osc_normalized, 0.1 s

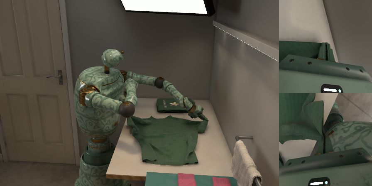R 247 -24 975, -27 6 -96, -58 -81 11, 4. L 768 255 874, 70 31 -64, 71 -32 62, 4. Base. Camera 1010 -1574 1708, -37 87 -33, 92 38 -1

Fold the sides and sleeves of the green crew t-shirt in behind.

[0.042, 0.026, 0.027, 0.002, -0.006, -0.042, 0.88, 0.000, 0.000, 0.000, 0.000, 0.000, 0.000, 1.00, 0.000, 0.000, 0.000]
